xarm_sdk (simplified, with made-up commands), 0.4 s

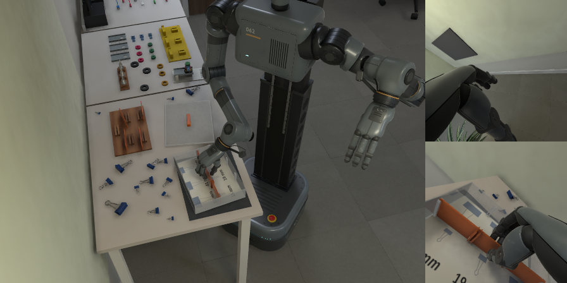R 432 -74 48, 7 -6 -100, 83 -55 9, 15, tips 16 30 123, 25 63 125, 6 62 125, -13 41 62. L 419 438 501, 0 0 -100, -100 0 0, 96, tips 17 13 122, 29 -106 123, 6 -107 125, -18 -107 121. Base. Camera 1275 520 1383, -56 -37 -74, -53 85 -3
right.set_servo_cartesian([432.1, -73.5, 47.5, 174.9, 0.9, 56.4])
right.set_gripper_position(137)
right.move_thumb(16.5, 30.5, 123.4)
right.move_index(24.9, 62.8, 124.5)
right.move_middle(5.6, 62.1, 124.5)
right.move_ring(-13.3, 41.4, 62.2)
left.set_servo_cartesian([419.4, 438.1, 501.4, 180.0, 0.0, -90.0])
left.set_gripper_position(850)
left.move_thumb(16.9, 12.8, 121.9)
left.move_index(29.1, -106.0, 123.5)
left.move_middle(5.6, -107.0, 124.6)
left.move_ring(-18.0, -107.0, 121.0)
base.move(0.0, 0.0, 0.0)

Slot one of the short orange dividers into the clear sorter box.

right.set_servo_cartesian([432.1, -75.5, 83.9, 174.9, 0.9, 56.4])
right.set_gripper_position(136)
right.move_thumb(16.5, 30.4, 123.4)
right.move_index(25.4, 62.8, 124.5)
right.move_middle(5.6, 61.6, 124.5)
right.move_ring(-13.4, 40.8, 65.9)
left.set_servo_cartesian([419.5, 438.2, 501.2, 180.0, 0.0, -90.0])
base.move(0.2, 0.0, 0.0)
